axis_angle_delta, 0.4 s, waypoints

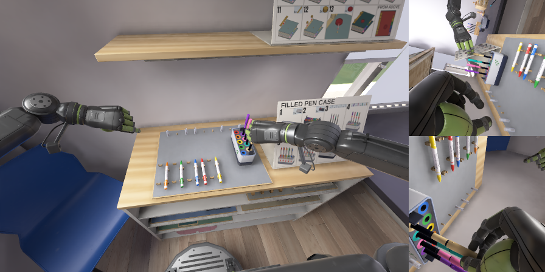R 479 -253 197, 86 -10 -50, 4 99 -14, 1, tips 22 31 125, 21 52 119, 5 42 113, -9 34 64, -20 35 59. L 514 194 226, 47 -42 -78, 37 89 -26, 0, tips 21 -37 125, 21 -66 126, 5 -37 69, -9 -34 64, -20 -36 59. Base. Camera 101 -10 586, 69 -9 -72, -13 -99 0

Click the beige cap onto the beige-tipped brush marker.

right position: 0.0 0.0 -2.2; rotation: -0.16 0.96 -0.23 0.7; gripper: 0.1; thumb: 0.1 0.9 -0.2; index: 0.0 -0.5 -0.2; middle: 0.0 0.1 0.1; ring: 0.0 0.0 0.0; little: 0.1 -0.1 0.1
left position: -0.1 0.1 0.0; gripper: 0.0; thumb: 0.0 0.0 0.0; index: 0.0 0.0 0.0; middle: 0.0 0.0 0.0; ring: 0.0 0.1 0.0; little: 0.1 0.0 0.1
base: 0.0 0.0 0.0
